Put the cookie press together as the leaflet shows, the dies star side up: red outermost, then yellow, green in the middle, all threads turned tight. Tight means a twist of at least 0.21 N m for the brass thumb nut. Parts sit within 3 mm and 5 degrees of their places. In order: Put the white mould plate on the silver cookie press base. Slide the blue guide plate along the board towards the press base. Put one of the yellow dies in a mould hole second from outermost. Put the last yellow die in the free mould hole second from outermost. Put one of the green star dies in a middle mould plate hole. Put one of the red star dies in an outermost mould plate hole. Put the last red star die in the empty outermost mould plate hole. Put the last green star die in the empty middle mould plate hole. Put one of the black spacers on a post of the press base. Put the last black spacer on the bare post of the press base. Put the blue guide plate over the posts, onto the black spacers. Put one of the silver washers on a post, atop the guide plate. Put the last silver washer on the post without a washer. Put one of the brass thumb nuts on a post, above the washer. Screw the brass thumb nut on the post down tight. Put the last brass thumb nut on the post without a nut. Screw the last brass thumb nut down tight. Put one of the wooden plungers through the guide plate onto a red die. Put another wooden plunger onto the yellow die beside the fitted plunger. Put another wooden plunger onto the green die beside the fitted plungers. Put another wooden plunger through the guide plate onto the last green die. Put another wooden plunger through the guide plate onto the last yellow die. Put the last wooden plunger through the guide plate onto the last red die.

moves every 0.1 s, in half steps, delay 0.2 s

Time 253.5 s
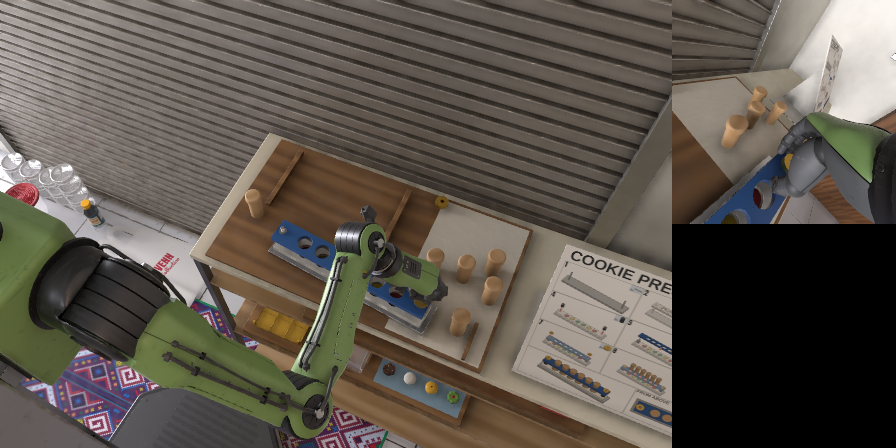C558 R528774381500600501598500481039t516522625i524572626m507580627r490540566e476741317

R486502473499524502500i498492499m500493499
R503504480500526500500i498490499m500499500
R523504488500528500500i499491499m500502501
R536502491499530502500i500498500
R534502495499526502500i500502500m500502500
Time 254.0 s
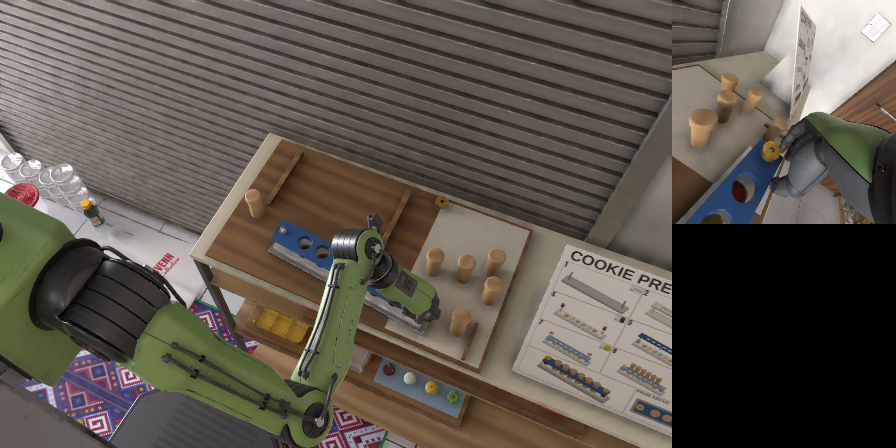C558 R526775373500600501591500459034t515522625i524572625m506569625r490540566e476741314

R522502506500504500500
R511502516500484500500
R506502513501486498500
R505502508501494498500t504503499
Rt505504499
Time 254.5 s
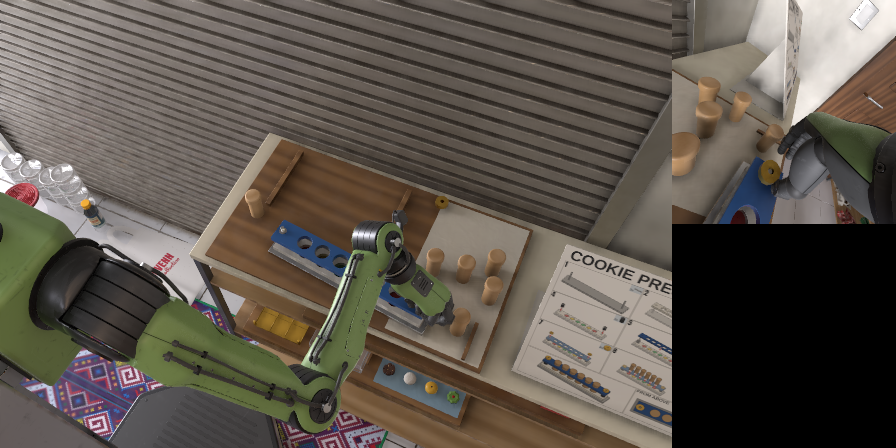C558 R533775373499600500587501450038t512519625i523572625m506572625r490540566e479740319

Rt506505499
R503502507500498500500t507506500
R504500516500488500500t508506500
R509500527501478498500t509507500
R512502533501476498500
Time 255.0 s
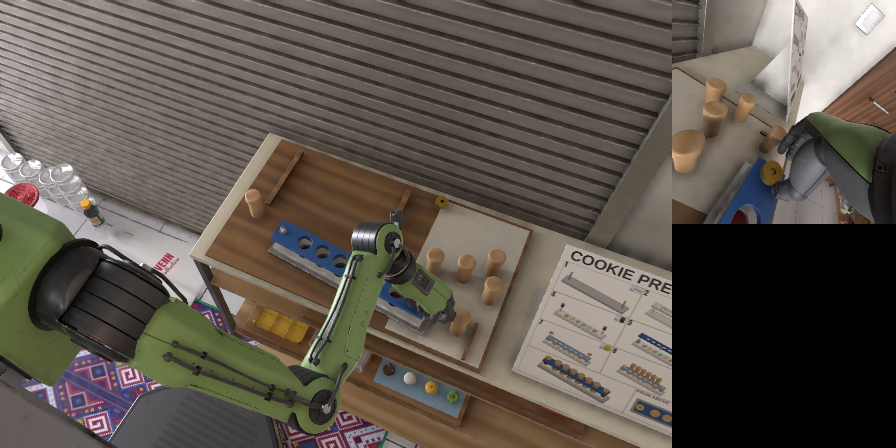C558 R533775373499600500588501453039t511518624i523572625m506572625r490540566e479740319

R512502533501478498500t510510499
R512504531500480500500t506511498
R504504528500478500500t502508498
R474502527501472498500t496498500
R449500518501472498500t495495501
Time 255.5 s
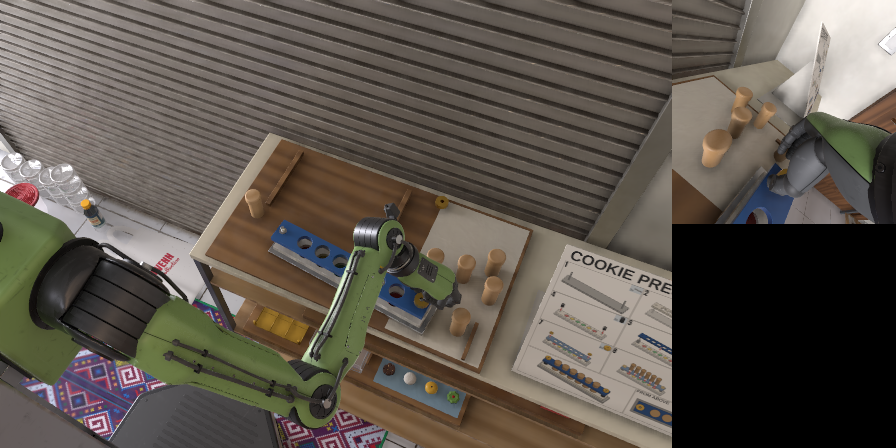C558 R536775381499600500596501471033t521525624i523572625m506572625r490540566e479740322

R452502490500494500500t495495501
R472504464500518500500
R486506458499526502500
R484506465499526502500m498491498
R482506468499524502500m499490498
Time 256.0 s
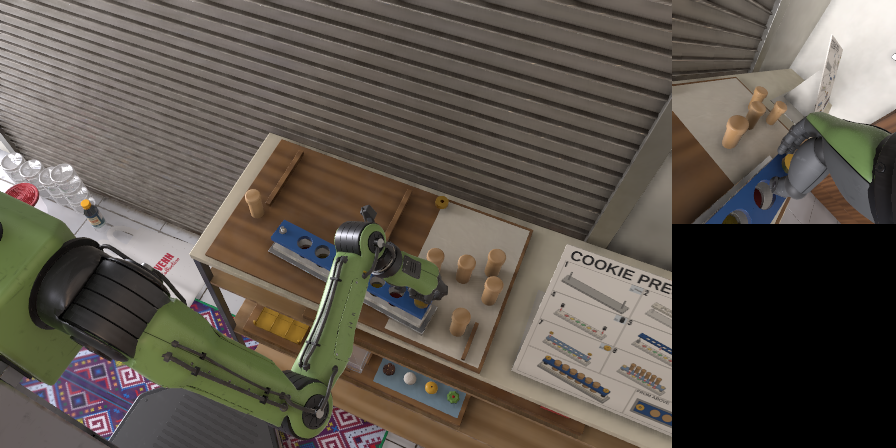C558 R528774381500600501598500481039t516522624i523572625m508580626r490540566e475742317

R486504473499524502500i499492500m500493499
R504502482499526502500i499489499m500499500
R525504490500528500500i499491499m500502501
R534504490500530500500i500498500
R533502492500526500500i500502500
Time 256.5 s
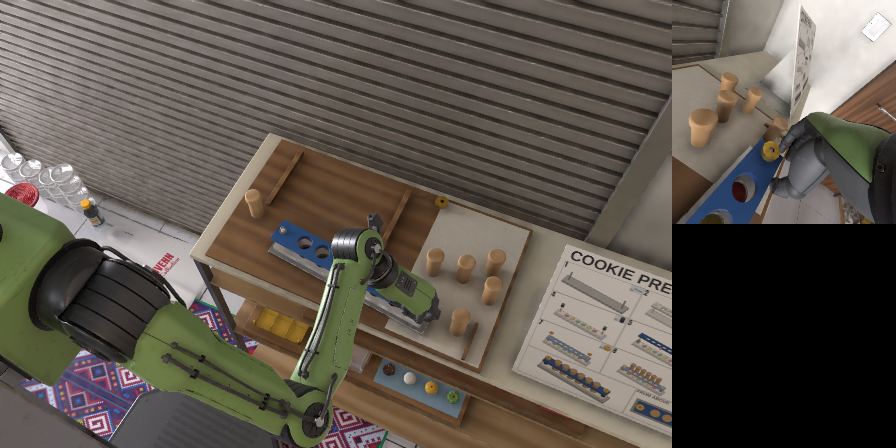C558 R526775373500600501591501459035t515521624i524572626m506570625r490540566e476741314

R522500506500504500500
R512500519500482500500i500502500
R509502527500472500500
R511502532500472500500t505503500
R511502532501476498500
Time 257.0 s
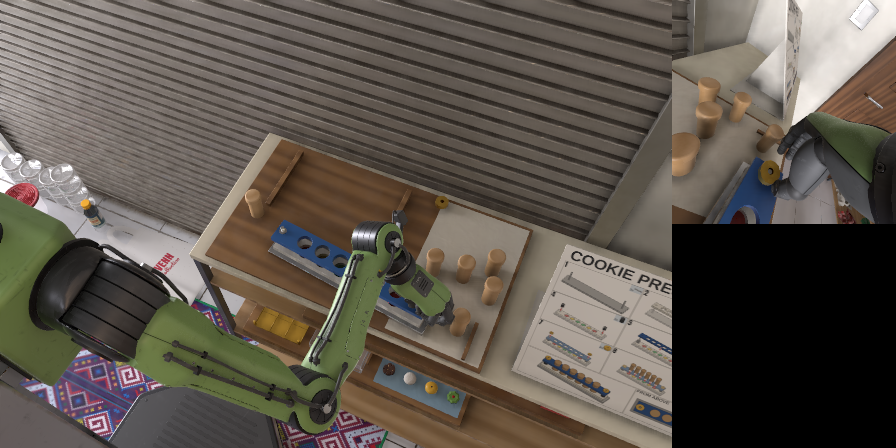C558 R533775373499600501587501450037t511519624i524572625m506572625r490540566e479740319

R512502533501478498500t509506500
R512502533501478498500t509509500
R505504531500478500500t507510500
R474504527500474500500t500502500
R449502518501474498500t497498500
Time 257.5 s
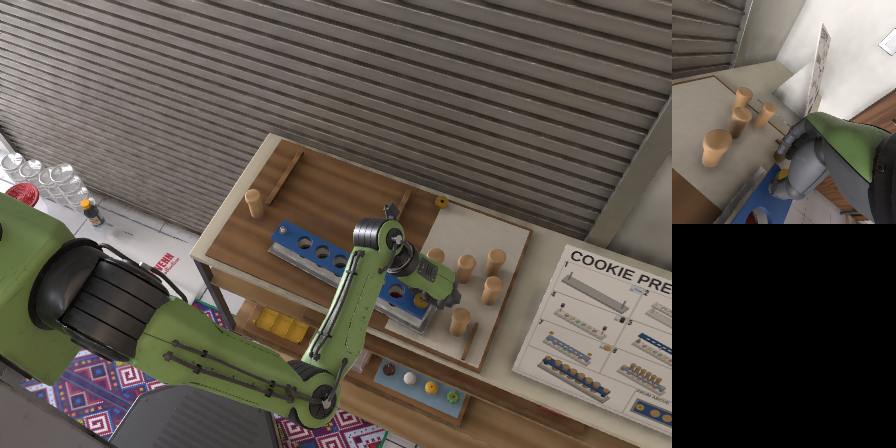C558 R535775381500600500596500472036t517521624i524572625m506572625r490540566e479740321

R453502488500494500500
R471502463500518500500
R484506460499526502500t499499500
R488506462499526502500m498493498
R486504466499524502500m498492498
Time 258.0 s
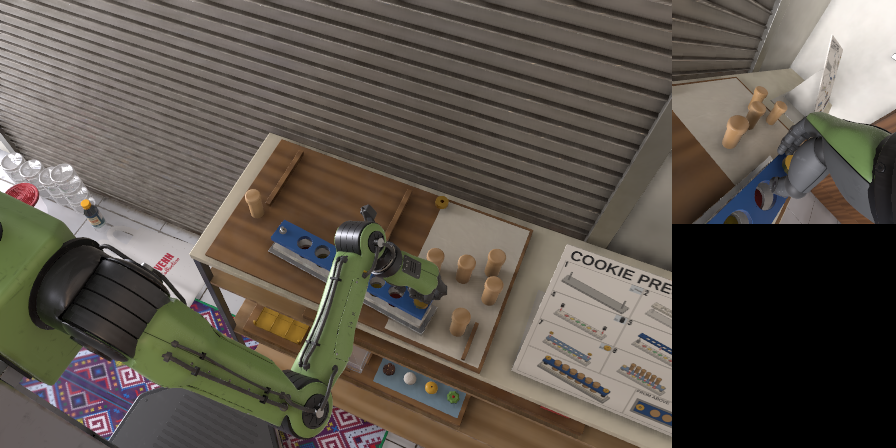C558 R527774381500600501598500481038t516522624i524572625m508578627r490540566e475742317

R485504470499524502500m498490497
R504504479499526502500m499491498
R521504485499530502500i498492499m500496499
R531502491500530500500i499495499m501502501
R532502494500526500500i500499500
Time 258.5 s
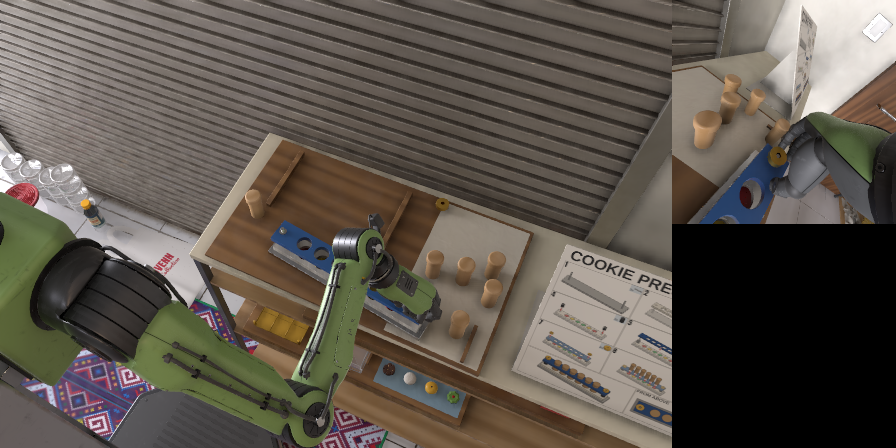C558 R526775373500600501591501460036t515521624i524575626m506570624r490540566e476741314

R525502506500504500500i500501500
R516502519500482500500t503505500
R514502527501474498500t506508500m500501500
R514502532501472498500t509509500
R512502531500474500500t507511499
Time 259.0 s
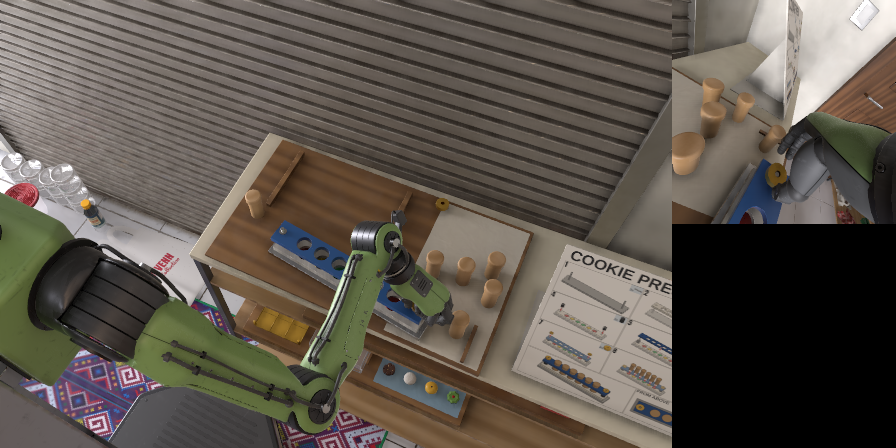C558 R532775373499600500587501451042t508515624i524572625m507572625r490540566e478740319

R510502530500478500500t505511498
R508502529500480500500t500503499
R501502529501478498500t498498500
R474502527501472498500t497496501
R451502522500470500500
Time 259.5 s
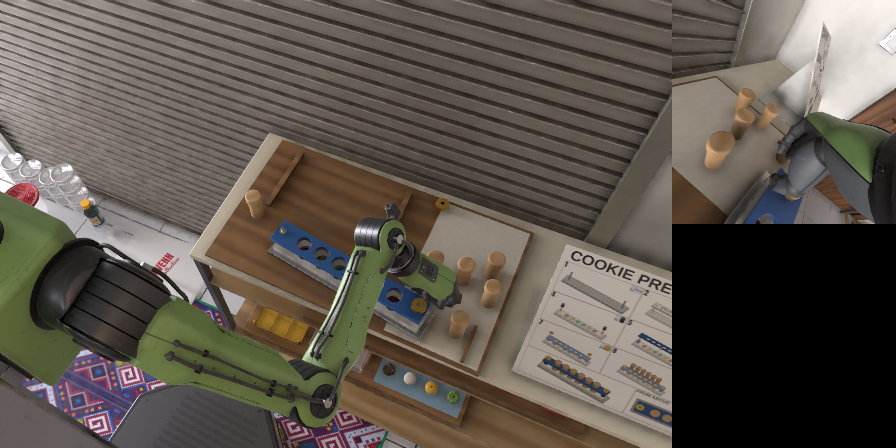C558 R536775381499600500596501471032t518526623i524572625m507572625r490540566e479740322

R462502512500480500500
R484504507
hold
hold
hold
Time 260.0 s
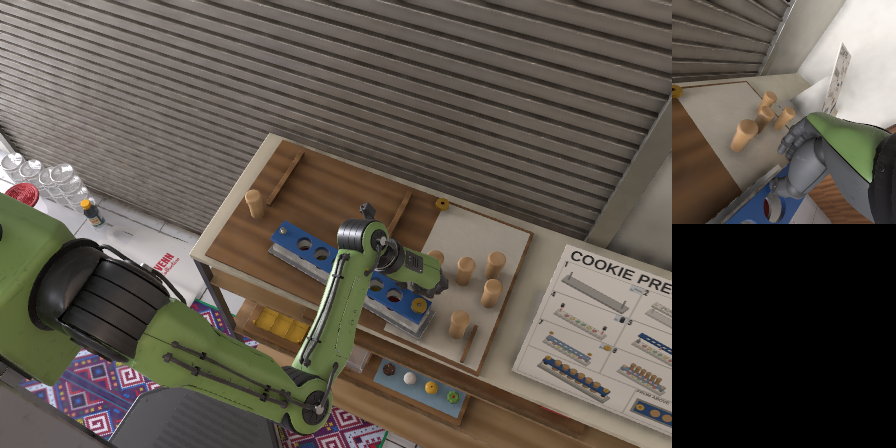C558 R529774385500600500600500490036t515522624i524572625m507572625r490540566e475742320

hold
R490502478500514500500
R485502456500528500500
R487504457500528500500
R489504465499524502500
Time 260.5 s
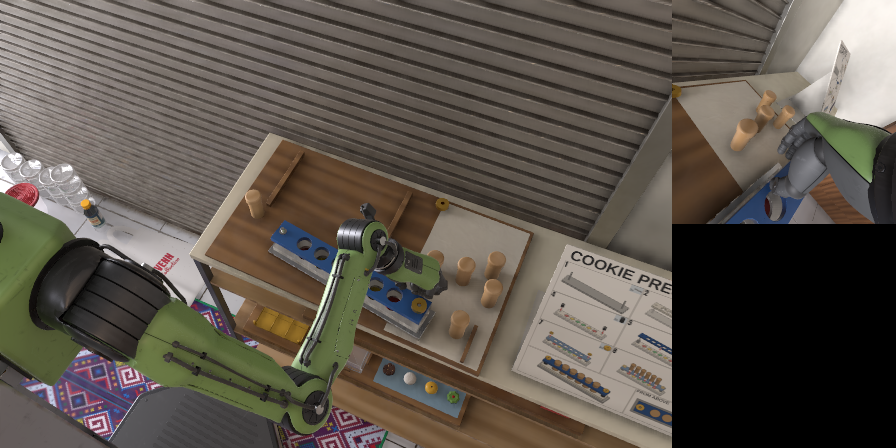C558 R528775383500600501599501486036t515522624i524572625m507572625r490540566e475742318

R486504468499522502500m498494499
R487502471497522501500m498490498
R504502479499526502500i499496500m499491498
R521504485499530502500i498493500
R531502491500530500500i499495500m500501501
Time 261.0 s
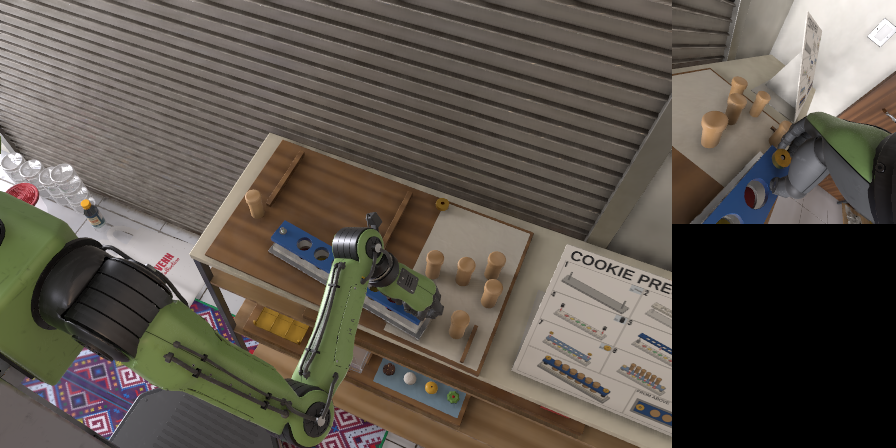C558 R526775374500600501593500464040t515522624i525578626m506574625r490540566e476741314

R532502494500524500500i500499500
R524502507500504500500i500501500
R516502519500482500500m500501500
R514502527501472498500t507508500
R515502530501472498500t509510500
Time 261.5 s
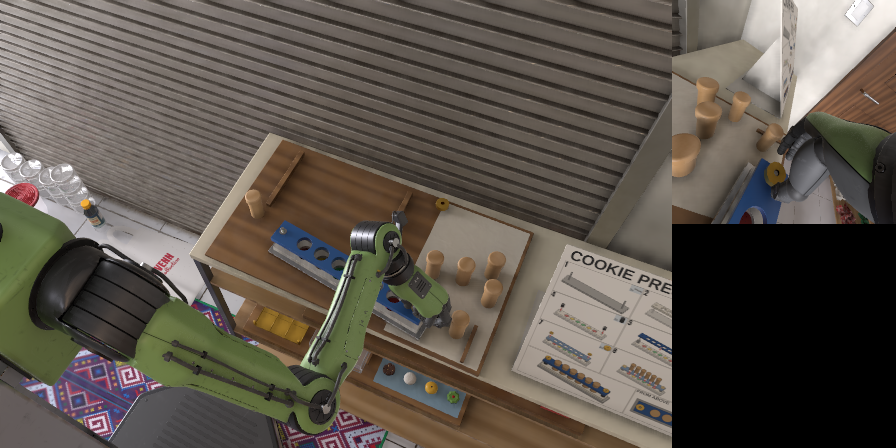C558 R532775372499600501584501446042t509515624i524572626m506571625r490540566e478740319

R512504531500476500500t506511499
R510504530500478500500t504510499
R508502529500478500500t500501500
R501500529501478498500t498497500
R473502528501474498500t497496500
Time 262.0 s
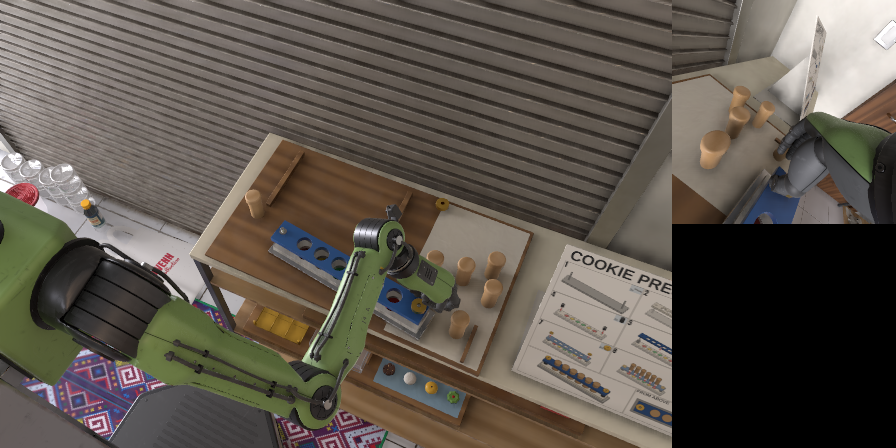C558 R535775379499600500595501468032t518525624i523572626m506572625r490540566e479740321

R449504518500472500500
R453502488500494500500
R471502463500518500500
R485504463500526500500
R489506468499524502500
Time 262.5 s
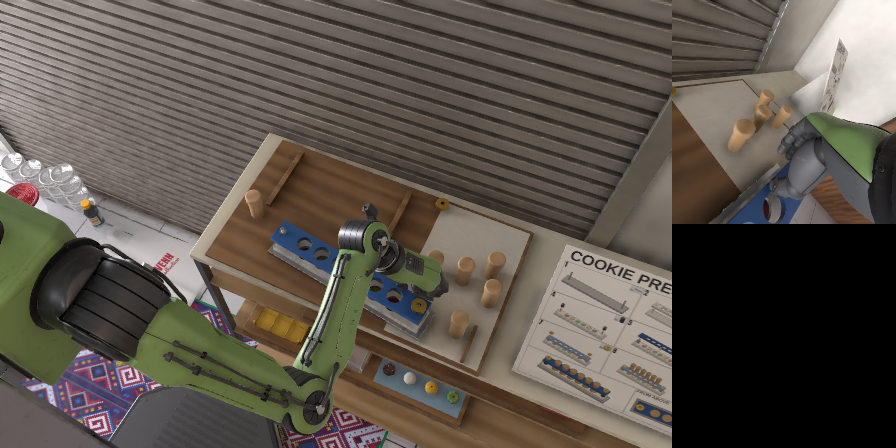C558 R528775383500600500599500485036t515522624i523572626m506572625r490540566e475742318

R488506467497524501500
R489504468499524502500
R504504474499526502500m498491498
R523504486500528500500m499492498
R532502494500530500500i500497499m500497499
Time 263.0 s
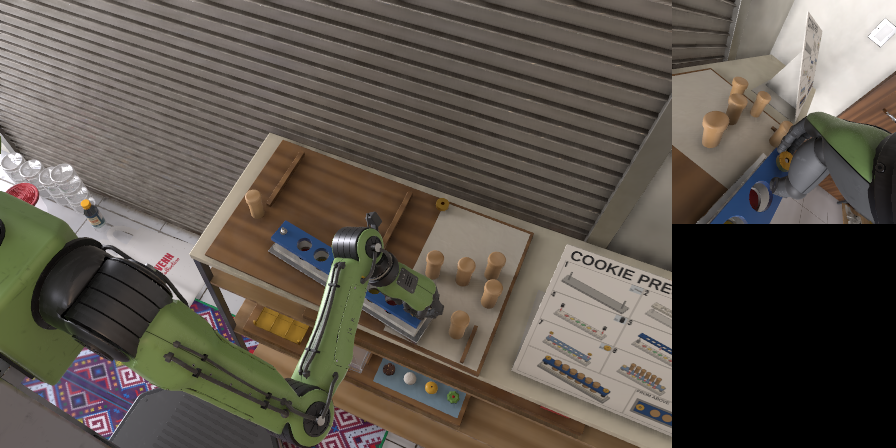C558 R526775374500600501593501464039t515522624i524575626m506577626r490540566e475741314

R532502494499526502500m501501500
R523502505500506500500
R516502519500484500500m500502501
R513502524500472500500t502508500
R511502528500470500500t502509499i500501500
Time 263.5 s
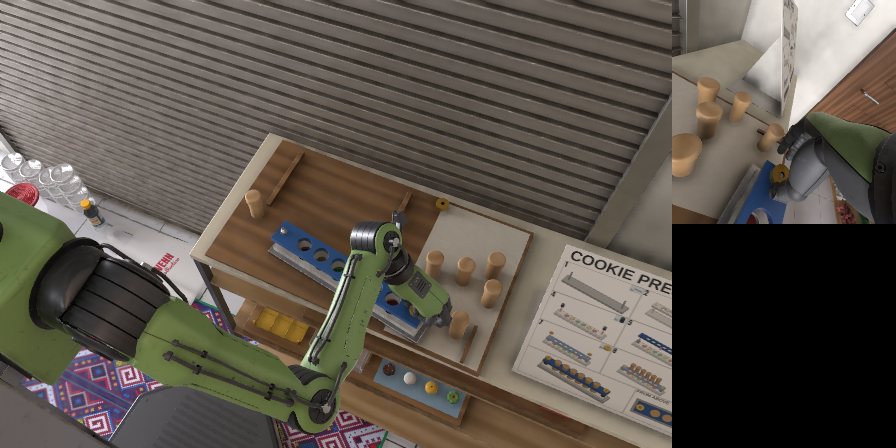C558 R532775372499600501584501446042t513515625i524572625m506571625r490540566e478740319

R508502529501474498500
R507502530501478498500t500501500
R506502529500480500500t500498501
R501502529500480500500
R476504528500474500500
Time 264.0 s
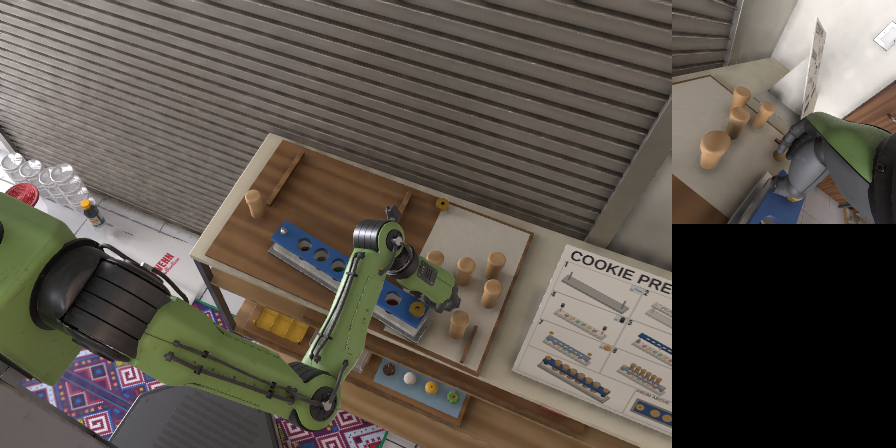C558 R535775379500600501595501468034t515524624i524572625m506572625r490540566e479740321

R451502519501472498500
R453502488501494498500
R471502463500518500500
R483504462499526502500
R490506470499524502500
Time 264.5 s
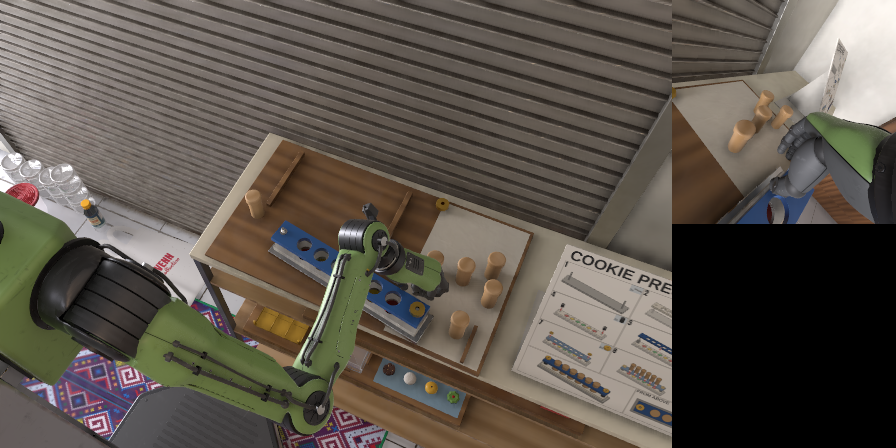C558 R528775383500600501599500485036t515521625i524572625m506572625r490540566e475742318

R490506470499522502500
R490502475500520500500m499494499
R505502489499514502500m499491498
R525502508499504502500m500492498
R525502525500492500500i499498500m500494498
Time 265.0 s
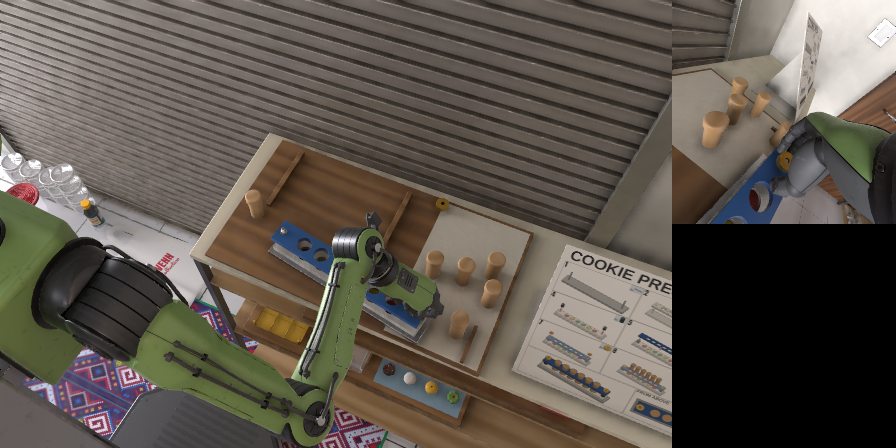C558 R526775374500600501594500465040t515521625i524574625m506577627r490540566e475741314

R515504525500482500500m500498499
R506504518492474502500m500502500
R500502507486470503500m500503501
R497502505485468502500
R497504505485466502500
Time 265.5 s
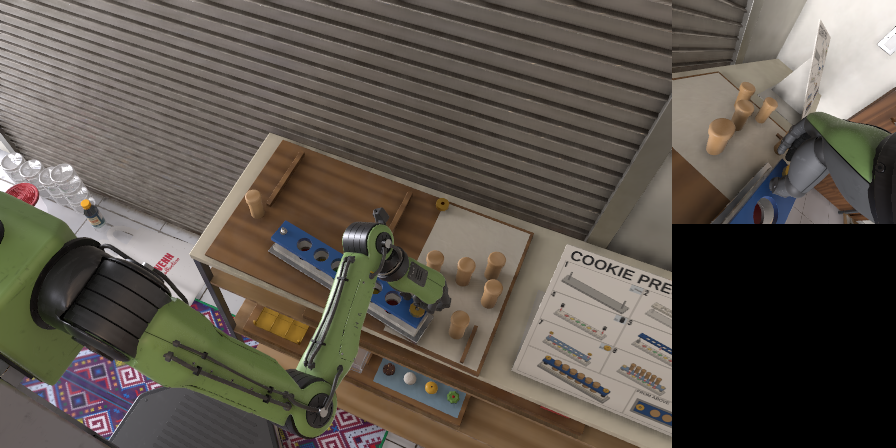C558 R530775378499600498597501474034t515521625i523572625m506570624r490540566e477741318

R499504506484466500500m500501500
R498504503486466501500
R497504505487466499500
R497504505485466498500
R497504505486466496500
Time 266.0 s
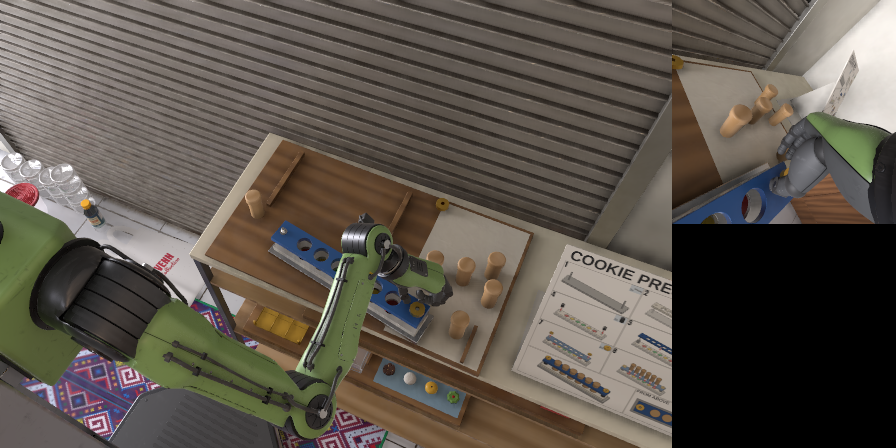C558 R530775378501598483600500506036t515521625i523572625m506572625r490540566e477741317

R495506504486466496500
R495506504487466494500
R495504504490468494500
R496504502493480496500t499500499
hold
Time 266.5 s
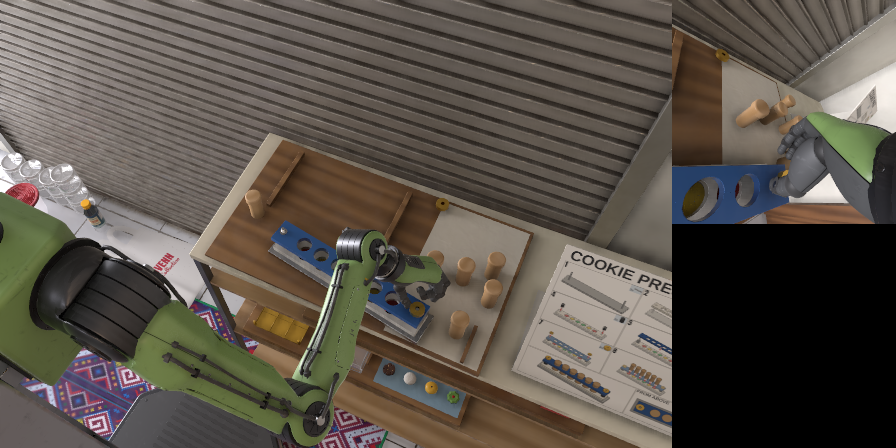C558 R530775378511595472592500538036t516521625i523572625m506572625r490540566e476741314

hold
Rt497500500
hold
R493502496
R487502490500502500500t497501500
R489502487500506500500t497500500
